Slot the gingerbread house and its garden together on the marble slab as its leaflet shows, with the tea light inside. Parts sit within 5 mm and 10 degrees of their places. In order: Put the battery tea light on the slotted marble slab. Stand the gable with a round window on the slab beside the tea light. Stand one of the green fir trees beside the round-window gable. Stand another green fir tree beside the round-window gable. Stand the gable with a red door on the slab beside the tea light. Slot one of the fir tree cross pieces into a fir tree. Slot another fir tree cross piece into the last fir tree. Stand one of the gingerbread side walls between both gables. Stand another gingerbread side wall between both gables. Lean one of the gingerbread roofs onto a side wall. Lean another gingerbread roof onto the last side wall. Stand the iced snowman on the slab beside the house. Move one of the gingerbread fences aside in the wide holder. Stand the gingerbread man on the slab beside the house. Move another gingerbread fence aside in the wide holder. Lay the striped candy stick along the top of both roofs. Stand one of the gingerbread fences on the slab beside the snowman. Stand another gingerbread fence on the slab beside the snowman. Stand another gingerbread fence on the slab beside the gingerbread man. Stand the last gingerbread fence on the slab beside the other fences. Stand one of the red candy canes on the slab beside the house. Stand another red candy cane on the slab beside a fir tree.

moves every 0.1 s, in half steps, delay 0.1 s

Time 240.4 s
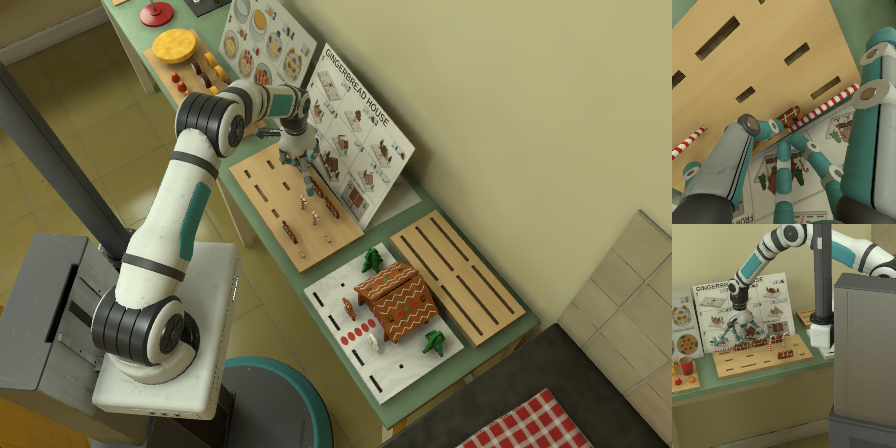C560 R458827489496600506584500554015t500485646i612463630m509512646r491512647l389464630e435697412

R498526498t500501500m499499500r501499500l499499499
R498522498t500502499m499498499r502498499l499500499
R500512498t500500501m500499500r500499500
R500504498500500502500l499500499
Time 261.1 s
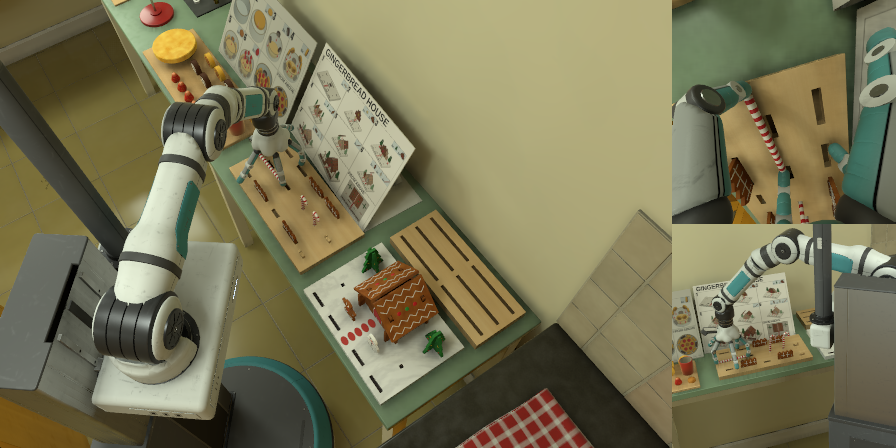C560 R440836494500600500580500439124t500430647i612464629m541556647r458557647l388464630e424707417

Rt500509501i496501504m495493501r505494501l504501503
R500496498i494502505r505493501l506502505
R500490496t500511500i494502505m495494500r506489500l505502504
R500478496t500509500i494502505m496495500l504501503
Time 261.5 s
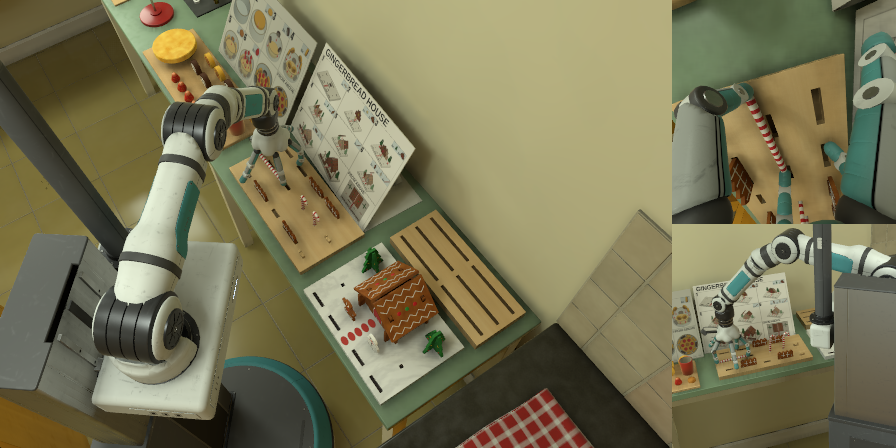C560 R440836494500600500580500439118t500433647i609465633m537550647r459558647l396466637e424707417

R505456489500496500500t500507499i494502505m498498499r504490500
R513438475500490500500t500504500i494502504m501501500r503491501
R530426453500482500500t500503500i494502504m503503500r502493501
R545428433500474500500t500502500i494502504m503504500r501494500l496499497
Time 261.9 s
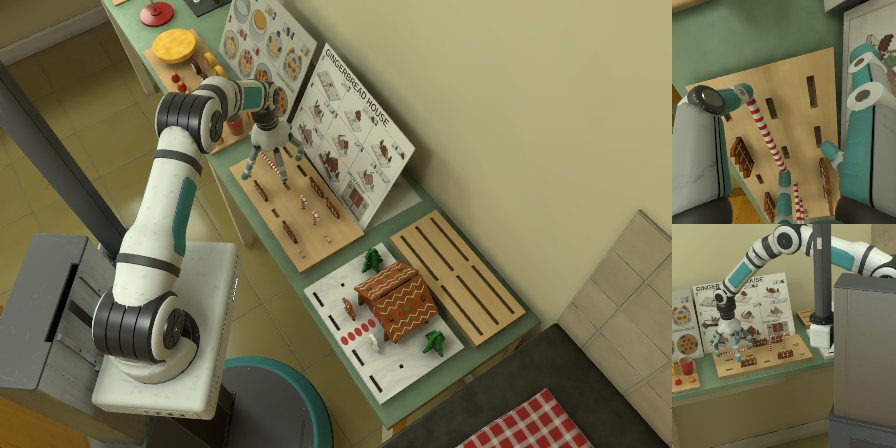C560 R442826491500600500583500444116t500432647i601467638m535548647r459558647l401468641e425699415

R557442416500468500500t500502500i498501501r501495500l494498496
R564462405498462500500t500501500i502499499m502503500r501496500l493498495
R567472401498460500500i506498496l493498494
R567476401498460500500i507498495l495498496
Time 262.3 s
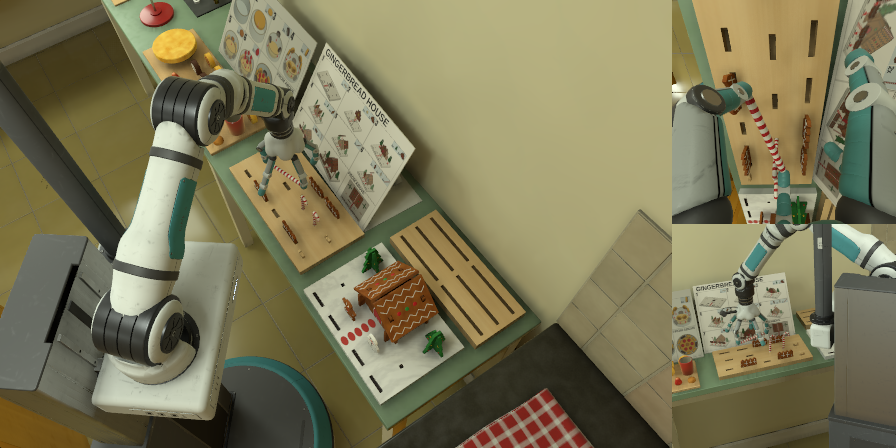C560 R456815470500600500595500470120t500431647i601467639m538552647r458557647l395466636e433678403

R567476401498462500500i506498496m501501500r501497500l496499496
R567476399498462500500t500501500i505498496
R567476399500460500500i504499497l496499496
R567476401500460500500r502498500
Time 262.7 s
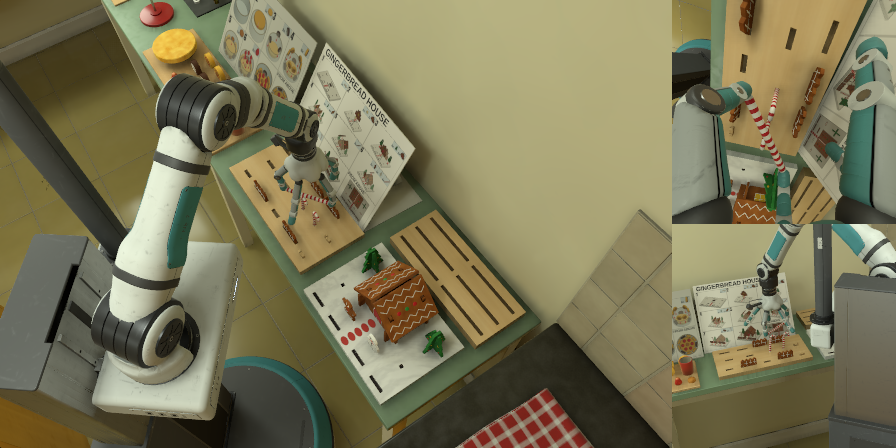C560 R469810452500600500600500495121t500430647i607465634m538553647r458557646l394466636e438670395

R565478401498460500500i502499498l495498495
R565478401498460500500
R565476401498460500500i501499499r501498500
R567476401498462500500i501500499l495498495
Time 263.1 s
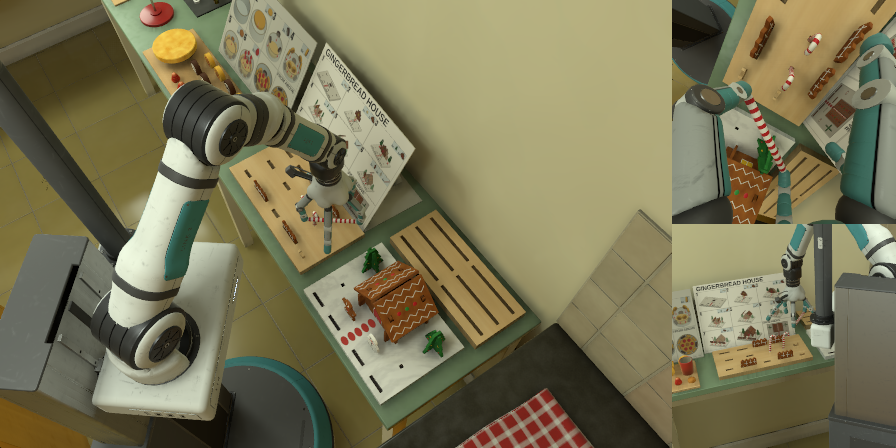C560 R483806431500600501597500524121t500430647i609464632m538553647r459557646l394466635e445662383

R565476401498462498500i501500499
R565476401500460498500
R565476401500460500500
R564476403498460500500
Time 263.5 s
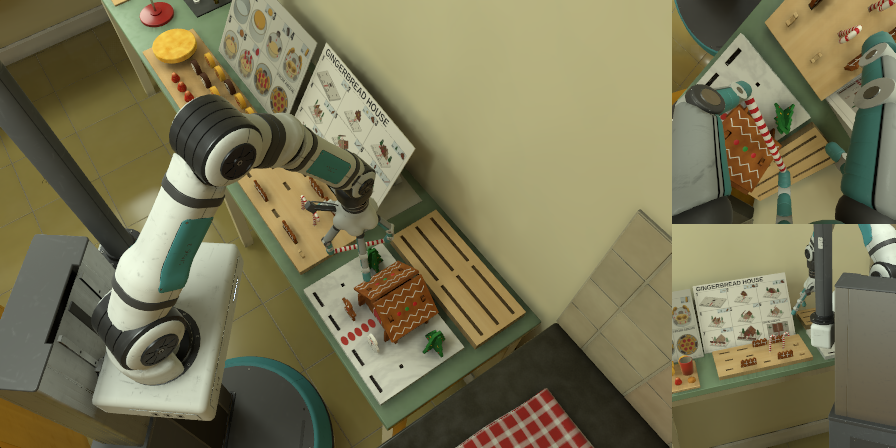C560 R498801410500600501586500551121t500430647i610464631m538553647r459557646l394465635e451657371

R562478407498462498500
R557482412498464498500
R545498429498472500500
R532514450498480500500
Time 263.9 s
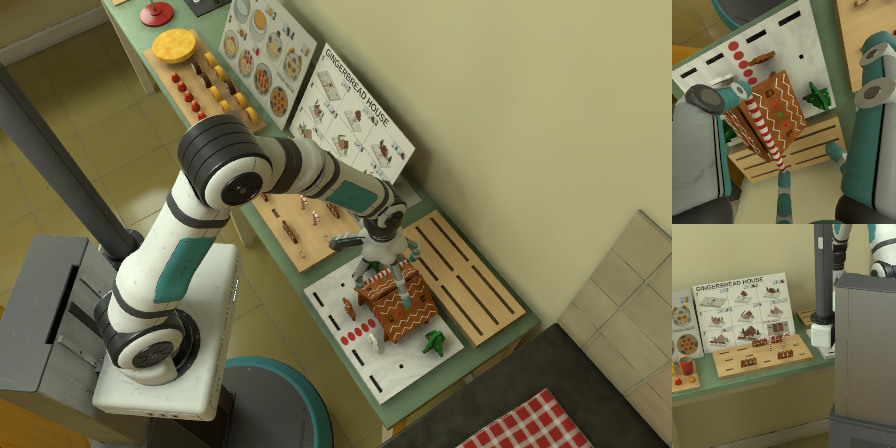C560 R511797391500600501569500572121t500430647i610464631m538553647r459557646l394465635e455655360

R515520474
R503516490
R498508498
R498502498500498498500
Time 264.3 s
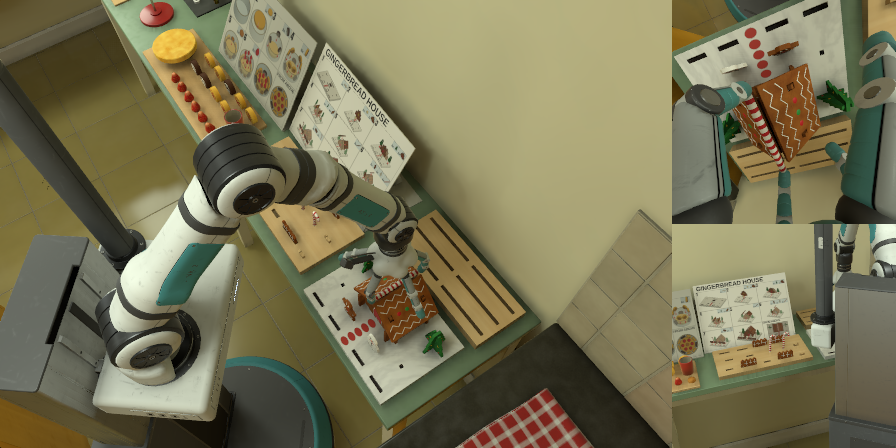C560 R514801387500600500564500577121t500430647i610464631m538553647r459557646l394465635e460657358

hold
R498498498500500500500
hold
hold
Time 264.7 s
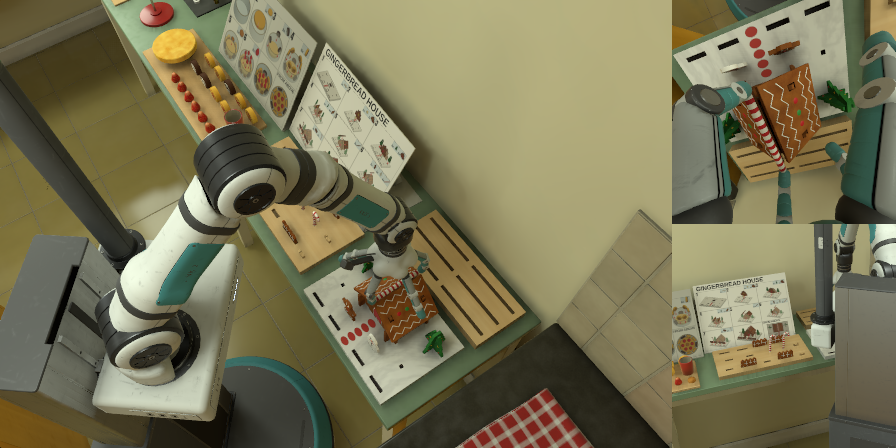C560 R515802386500600500564500577121t500430647i610464631m538553647r459557646l394465635e460657358

hold
hold
R496498498
R494498499
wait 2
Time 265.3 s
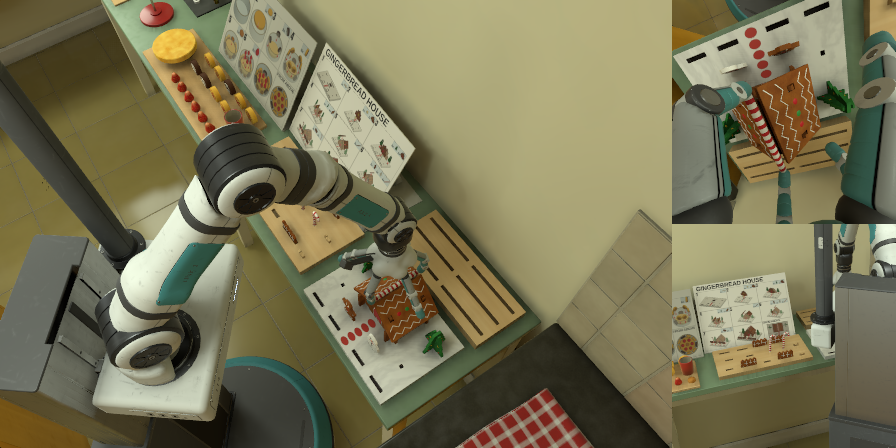C560 R514802387500600500564500577121t500430647i610464631m538553647r459557646l394465635e460657359

hold
R498500498
R496504498500502502500
R496506498
R498506498
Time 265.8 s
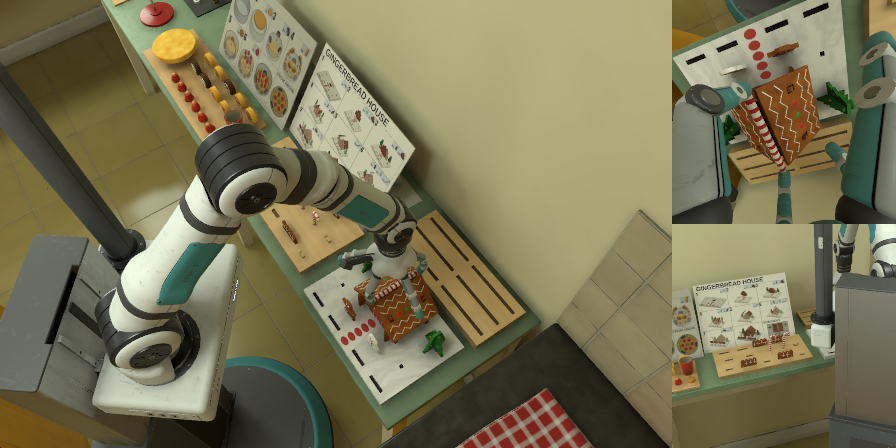C560 R514802387499600500564501576121t500430647i610464631m538553647r459557646l394465635e460657359

R498504498
R498502498
R498502498
R498504498
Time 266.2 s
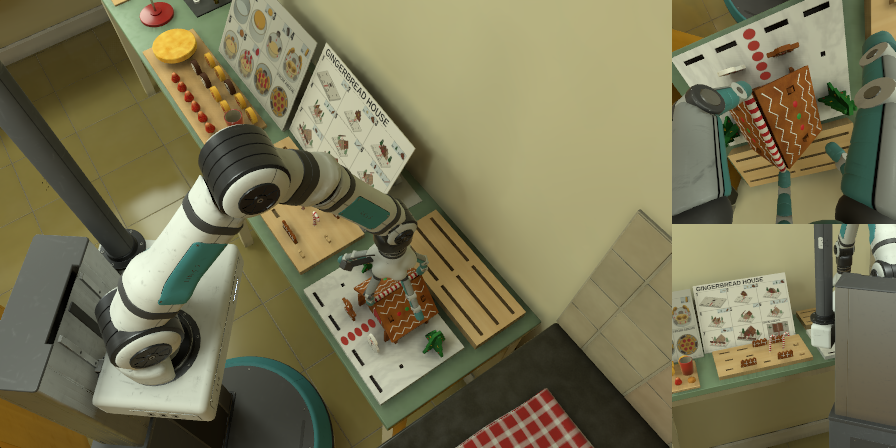C560 R514804387499600500564501576121t500430647i610464631m538553647r459557646l394465635e461658359

hold
hold
hold
hold
hold
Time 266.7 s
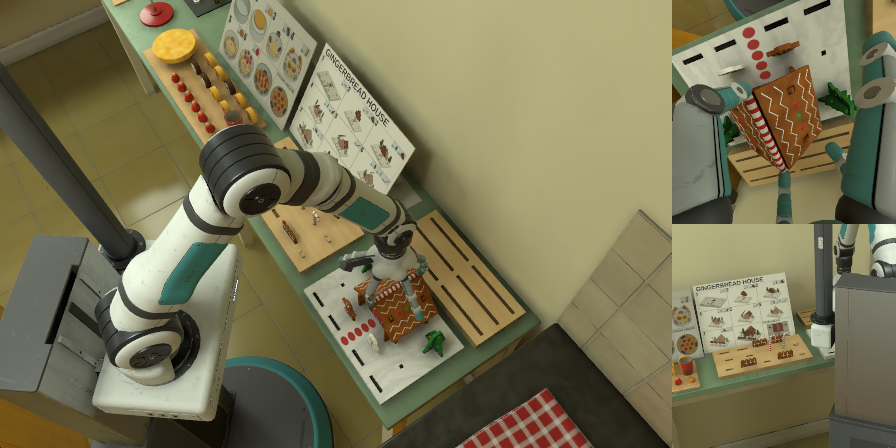C560 R514804387500600500564500576121t500430647i610464631m538553647r459558646l394465635e461659359

Rt500501500r500499500l497499498
Rt500499500r500499500l499500500
Rr500501500
Rt500499500m501501500r499501500
R498500498500500500500t500499500m501502500
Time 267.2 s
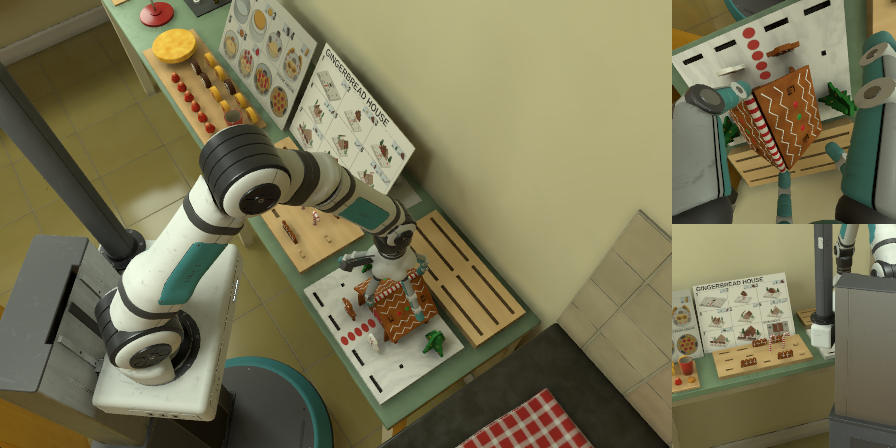C560 R514804387500600500564500576122t500430647i610464631m538553647r459558646l393465634e461659359

Rt500498500m502502500r499502500
Rt500496500m503504500r497504500
Rr496505500
hold
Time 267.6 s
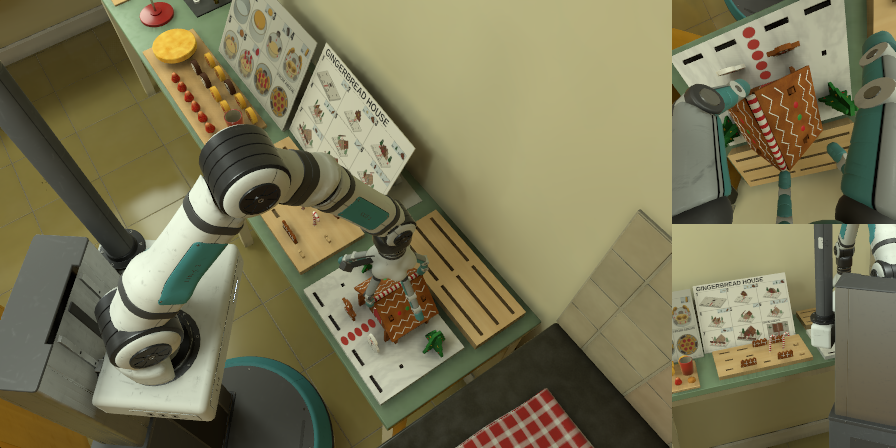C560 R514804386500600500564500577127t500427647i610464631m540555647r458560646l394466636e461659359

Ri501500499m502503500r500499501l496499497
R496498500t500501500i502500499l495498496
Rr501497501l495498495
Ri501500499r501498500l497499497
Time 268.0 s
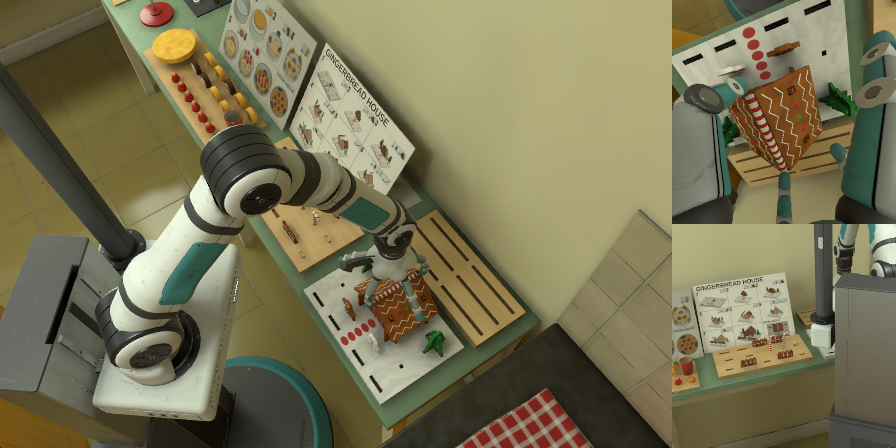C560 R514805387499600500564501576133t500426647i611464630m543559647r456562646l392465633e461659359

hold
Ri501499499
R498496498t500497500i502499498m502502499r499501500l496499496
hold
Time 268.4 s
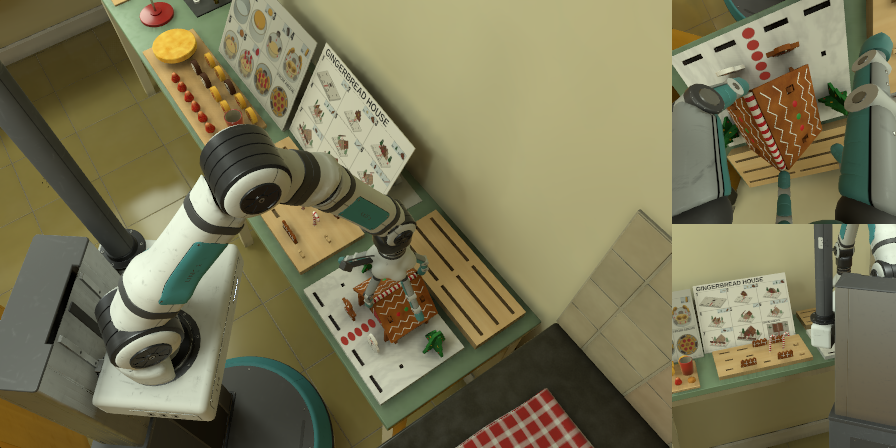C560 R514805387499600500564501577131t500426647i610465632m543559647r457560646l392465633e461659359

R498492498t500498500
R498488498m500501500
R496482498i501500499
R496478500
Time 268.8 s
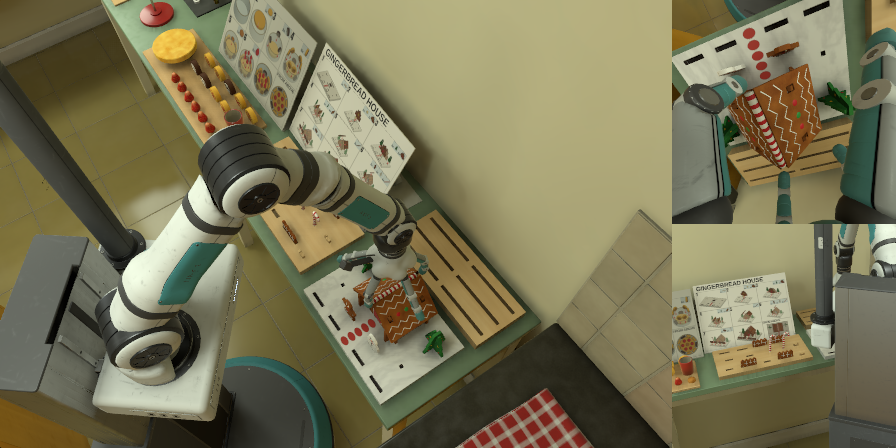C560 R514803387499600500564501576135t500424647i612464630m545561646r456561646l392465633e461658359

R494476503
R489476507500502500500
R483474510t500504500m498497500r502497500
R480474514500502500500t500508500m496494500r504494500
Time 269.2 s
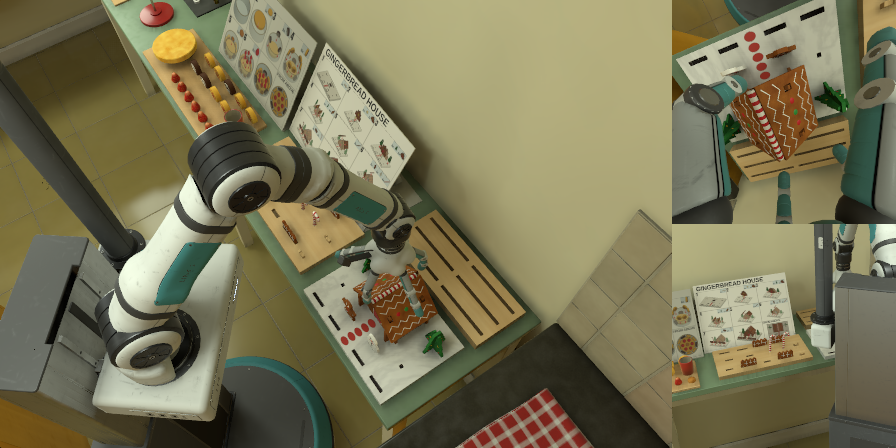C560 R513799388499600500565501576136t500424647i613464629m545561647r456561646l392465633e458655358

R476478517502504500500t500510500m494492500r506492500
R471486523t500509500m493491500r507491500
R465494524500504502500t500507500m493491500r507491500
R462500528500506502500t500505500m493491500r507491500
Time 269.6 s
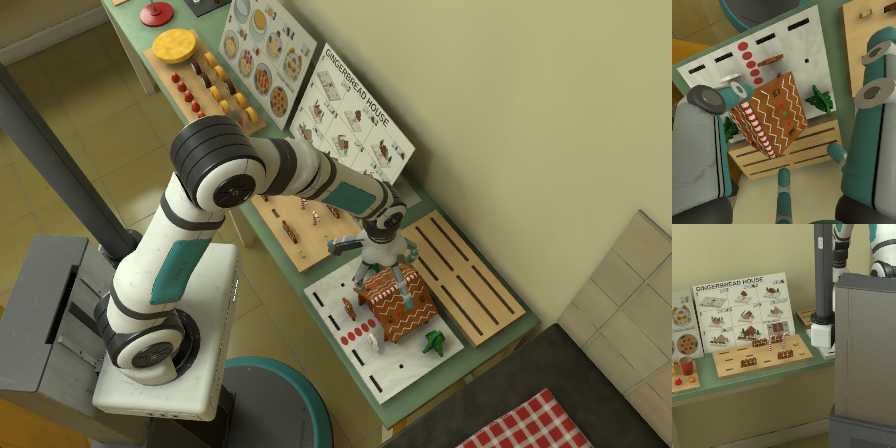C560 R508795392499600500567500575116t500434647i613464629m539553646r461553646l392465633e453652359

R460508531502506500500t500505500m493491500r507490500
R458514531502506500500t500506500m493490500r507490500
R458516531502506502500t500507500m493490500r507490500
R458516531502506502500t500508500m493490500r507491500
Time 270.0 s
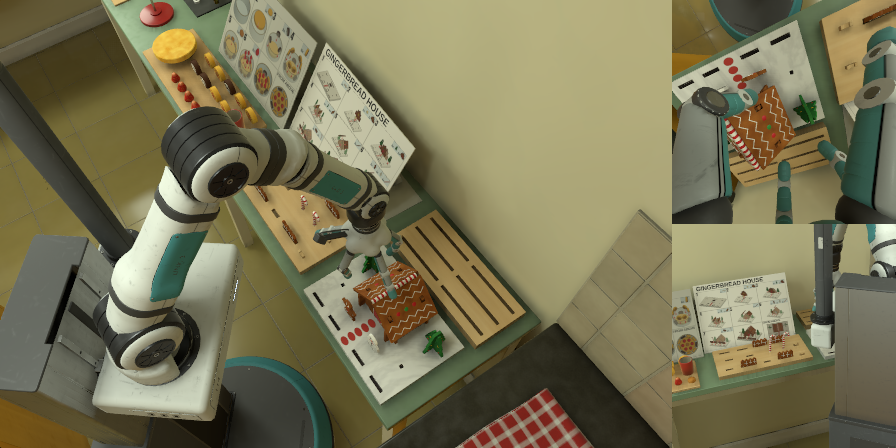C560 R500797398499600501570501572093t500441647i613464629m530542647r470542646l392465633e451652362

R458516531502504500500t500509500m493491500r507491500
R458516531502504500500t500510500m493491500r507490500
R458516531502506500500t500511500m493491500r507490500
R460518531502506500500t500511500m493490500r507490500
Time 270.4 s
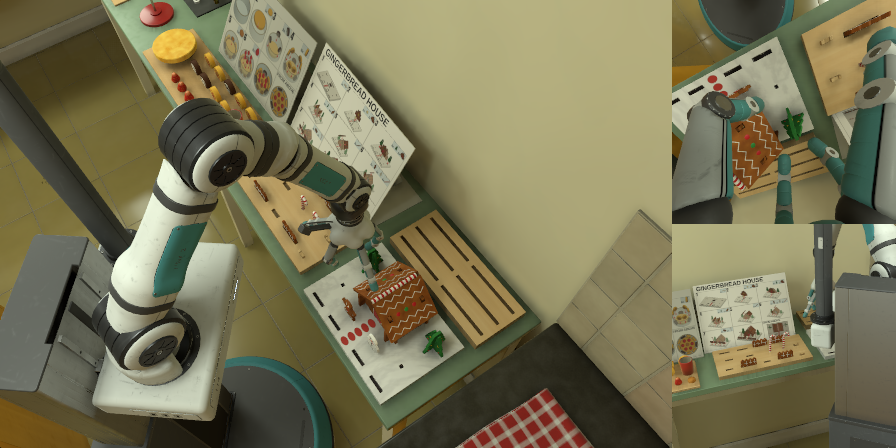C560 R491800405498600501572500569067t500452647i613464629m522531647r478531647l392465633e449653367

R458518531502506502500t500511500m493490500r507490500
R458516531502506502500t500511500m493490500r507490500
R458516531502506500500t500511500m493490500r507491500
R460516531502506500500t500511500m497495500r503495500
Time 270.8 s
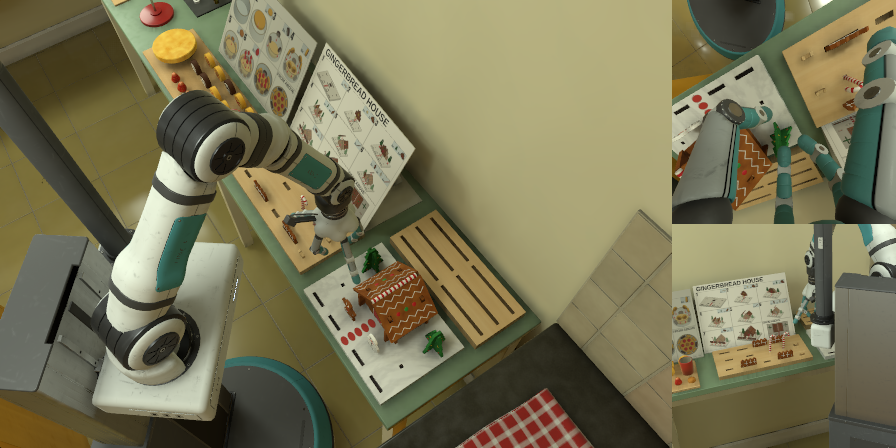C560 R483804413497600502576501565039t500466647i613464629m514520647r486519647l392465633e447655372

R460516531502506500500t500511500m497496499r503496499
R460516531502504500500t500511500
R458516531502504502500t500502498i499500501m497496498r503496498
R458516533502506502500t500501500i500499500m499499500r500499500
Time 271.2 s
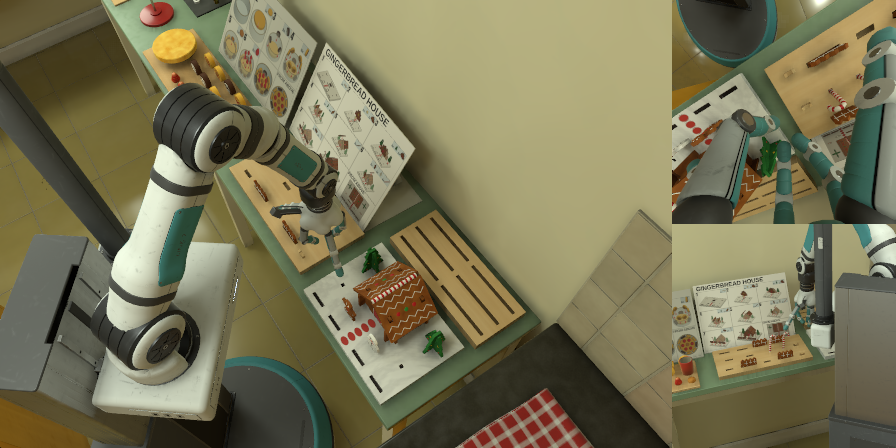C560 R474808420498600503578500562020t500480647i613464629m510514647r490514647l392465633e444657378

R460516533502506500500t500503500
R460516531502506500500t500504499i499500501m499499499r501499499
R460516529502506500500t500501500i500501500m501500500r500501500
R460516531504506500500t500500501m500499500r500501500
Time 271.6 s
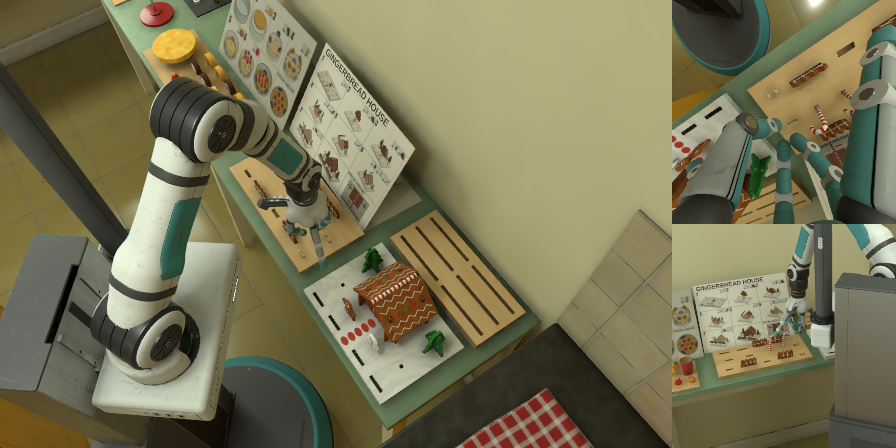C560 R466812427497600504581500559015t500483646i613463629m509513646r491512646l392465633e441660384

R458518531502506502500t500503499i499500500m499498499r501498499l497499497
R460516529502504502500t500501500i502499498m500501500r499500500l496499496
R464516528502504500500i502499498r499501501l498499498
R467516524502504500500l495498496
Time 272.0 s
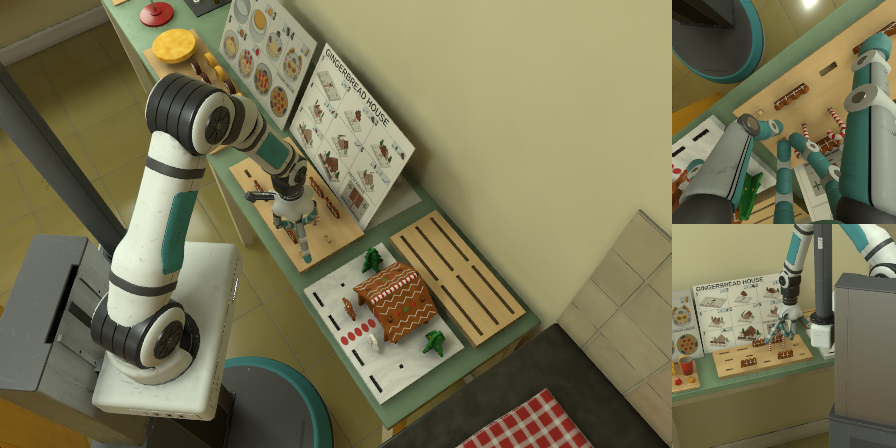C560 R457816434496600505583500556013t500485646i609464633m508511646r492511645l392465633e438663389

R471518521502504500500i503499497
R478520517502504500500
R482522514
R487522508502502500500i503499497
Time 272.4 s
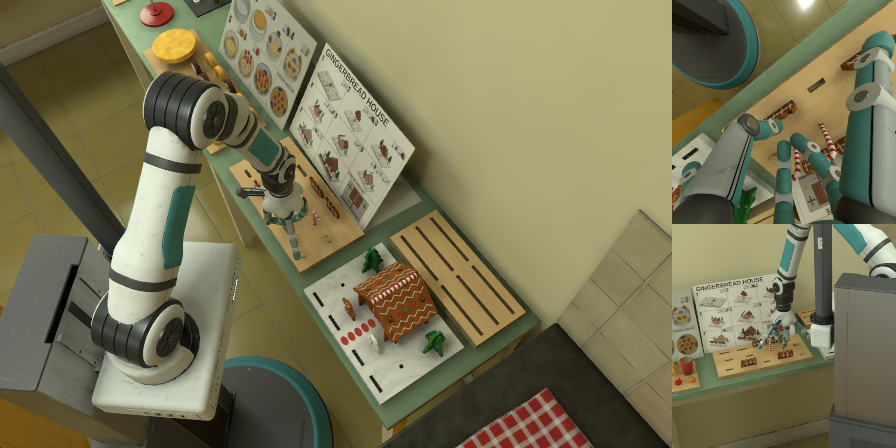C560 R451821439497600506585500553016t500484646i610464631m509513646r491513647l388463630e435667394

R489520505
R496514501
R498510500
hold
